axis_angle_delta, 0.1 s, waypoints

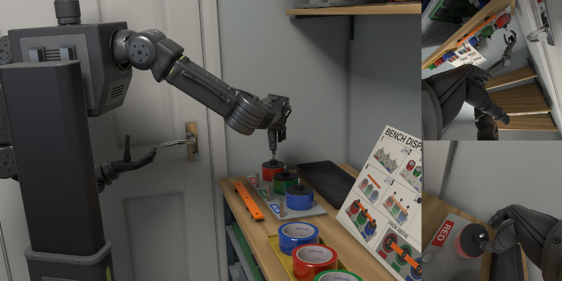R 491 -463 120, 0 0 -100, 98 20 0, 36, tips 13 15 104, 19 64 105, 6 64 105, -8 34 55, -18 33 50. L 252 -72 204, 28 -39 88, -1 91 41, 81, tips 13 10 103, 18 -89 104, 3 -90 105, -11 -90 102, -24 -88 86. Base. Camera -1088 -735 607, 92 29 -27, 28 -96 -7

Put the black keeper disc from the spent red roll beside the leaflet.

right position: 0.1 0.1 -0.9; gripper: 3.5; thumb: 0.0 0.2 0.0; index: 0.0 -0.1 0.0; middle: 0.0 -0.1 0.0; little: 0.0 0.0 0.0
left position: -0.1 0.1 0.0; rotation: 0.60 0.79 -0.13 0.4; thumb: 0.0 0.0 0.0
base: 0.0 0.0 0.0
